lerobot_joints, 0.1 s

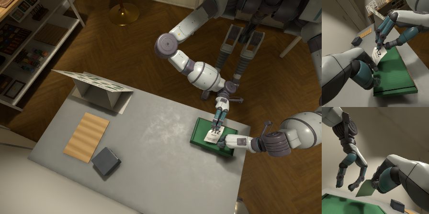R joints 107 31 -117 118 -31 -101 121, 752 -26 1024, 92 2 -40, 40 -16 90, 0, tips 21 49 152, 30 63 154, 6 62 153. L joints 95 35 -66 83 92 -68 -33, 808 65 983, -1 -1 -100, -28 96 0, 24, tips 21 -36 153, 30 -80 155, 6 -80 154. Torso joints 464. Base. Camera 1071 -173 1893, -33 -19 -93, -40 92 -5
{"right_j1.pos": 107.0, "right_j2.pos": 31.4, "right_j3.pos": -116.6, "right_j4.pos": 117.6, "right_j5.pos": -30.8, "right_j6.pos": -101.3, "right_j7.pos": 121.0, "right_grip.pos": 0, "right_thumb_x.pos": 21.5, "right_thumb_y.pos": 49.5, "right_thumb_z.pos": 151.9, "right_index_x.pos": 29.7, "right_index_y.pos": 63.5, "right_index_z.pos": 153.9, "right_middle_x.pos": 6.2, "right_middle_y.pos": 62.4, "right_middle_z.pos": 153.3, "left_j1.pos": 95.1, "left_j2.pos": 35.1, "left_j3.pos": -66.5, "left_j4.pos": 83.3, "left_j5.pos": 92.2, "left_j6.pos": -67.7, "left_j7.pos": -32.7, "left_grip.pos": 20, "left_thumb_x.pos": 20.9, "left_thumb_y.pos": -35.9, "left_thumb_z.pos": 153.4, "left_index_x.pos": 30.1, "left_index_y.pos": -80.2, "left_index_z.pos": 154.7, "left_middle_x.pos": 6.2, "left_middle_y.pos": -80.4, "left_middle_z.pos": 154.2, "t1.pos": 463.9, "forward.pos": 0.0, "left.pos": 0.0, "turn_left.pos": 0.0}

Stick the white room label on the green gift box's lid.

{"right_j1.pos": 103.3, "right_j2.pos": 30.4, "right_j3.pos": -113.4, "right_j4.pos": 115.7, "right_j5.pos": -29.8, "right_j6.pos": -105.2, "right_j7.pos": 125.3, "right_grip.pos": 0, "right_thumb_x.pos": 23.5, "right_thumb_y.pos": 56.5, "right_thumb_z.pos": 149.8, "right_index_x.pos": 29.7, "right_index_y.pos": 57.0, "right_index_z.pos": 151.6, "right_middle_x.pos": 6.5, "right_middle_y.pos": 61.5, "right_middle_z.pos": 152.6, "left_j1.pos": 94.9, "left_j2.pos": 35.0, "left_j3.pos": -66.5, "left_j4.pos": 83.2, "left_j5.pos": 92.2, "left_j6.pos": -67.6, "left_j7.pos": -32.7, "left_grip.pos": 20, "left_thumb_x.pos": 21.1, "left_thumb_y.pos": -35.7, "left_thumb_z.pos": 153.4, "left_index_x.pos": 30.0, "left_index_y.pos": -79.8, "left_index_z.pos": 155.0, "left_middle_x.pos": 6.3, "left_middle_y.pos": -80.7, "left_middle_z.pos": 154.2, "t1.pos": 464.9, "forward.pos": 0.0, "left.pos": 0.0, "turn_left.pos": 0.0}
